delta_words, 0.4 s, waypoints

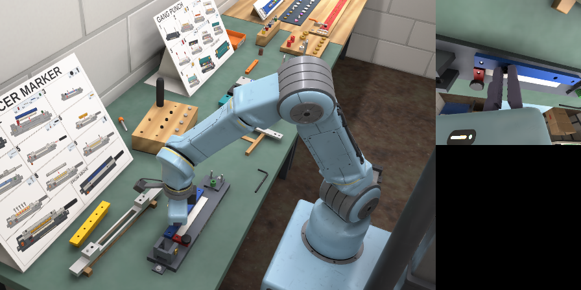R -30 817 738, 0 100 0, -6 0 100, 9. Base. Camera 1717, 5 62 78, 100 -9 0

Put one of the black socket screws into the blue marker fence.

R right 1 away 1 cw 9 close 9 B500500500
